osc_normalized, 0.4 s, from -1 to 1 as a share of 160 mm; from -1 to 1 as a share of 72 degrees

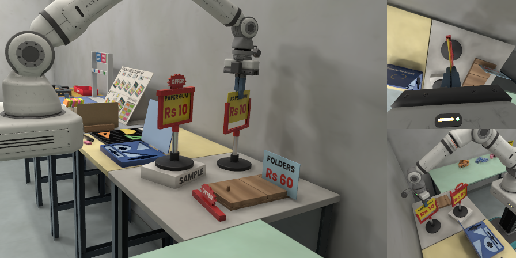R 701 -98 254, 0 0 -100, 35 -94 0, 1. Base. Camera -110 -1063 423, 53 82 -23, 84 -54 4

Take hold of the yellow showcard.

[0.003, 0.000, -0.112, 0.000, 0.000, 0.000, 0.94, 0.000, 0.000, 0.000]
